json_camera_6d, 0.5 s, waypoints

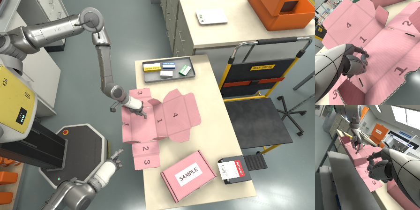R -202 290 851, 25 14 96, 55 -84 -2, 0, tips 27 85 102, 31 119 131, 6 43 70, -10 40 64. L -132 56 1052, -8 48 87, -99 -12 -3, 0, tips 27 -86 102, 31 -111 132, 6 -44 71, -11 -41 63. Base. Camera 1728, 0 -48 -88
{"right": {"position": [-0.202, 0.290, 0.851], "rotation": [-0.798, -0.528, 0.289, 0.547, -0.837, -0.019], "gripper": 0.000, "thumb": [0.027, 0.085, 0.102], "index": [0.031, 0.119, 0.131], "middle": [0.006, 0.043, 0.070], "ring": [-0.010, 0.040, 0.064]}, "left": {"position": [-0.132, 0.056, 1.052], "rotation": [-0.085, 0.868, -0.488, -0.993, -0.116, -0.032], "gripper": 0.000, "thumb": [0.027, -0.086, 0.102], "index": [0.031, -0.111, 0.132], "middle": [0.006, -0.044, 0.071], "ring": [-0.011, -0.041, 0.063]}, "base": [0.000, 0.000, 0.000]}

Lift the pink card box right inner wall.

{"right": {"position": [-0.194, 0.332, 0.887], "rotation": [-0.615, -0.683, 0.394, 0.660, -0.719, -0.216], "gripper": 0.000, "thumb": [0.027, 0.085, 0.102], "index": [0.031, 0.118, 0.131], "middle": [0.005, 0.043, 0.069], "ring": [-0.010, 0.040, 0.064]}, "left": {"position": [-0.137, 0.060, 1.064], "rotation": [-0.084, 0.874, -0.479, -0.986, -0.142, -0.085], "gripper": 0.000, "thumb": [0.027, -0.086, 0.102], "index": [0.031, -0.112, 0.133], "middle": [0.006, -0.043, 0.070], "ring": [-0.011, -0.041, 0.063]}, "base": [0.000, 0.000, 0.000]}
